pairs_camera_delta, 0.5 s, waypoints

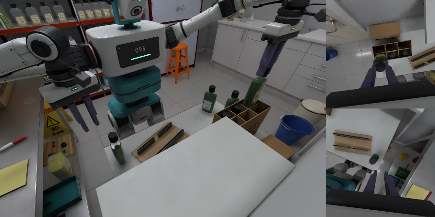R -243 53 487, 2 76 65, -67 49 -55, 26. L 386 -142 558, 3 76 65, -86 35 -37, 30. Base. Camera 586, -2 -76 -65

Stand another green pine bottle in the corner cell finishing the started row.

R: position x=+0 y=+0 z=+0 | L: position x=+2 y=+83 z=+72 rotation rx=+0.0 ry=-0.1 rz=+0.0 grip=-5 | base forward=+0 left=+0 turn_left=+0.0
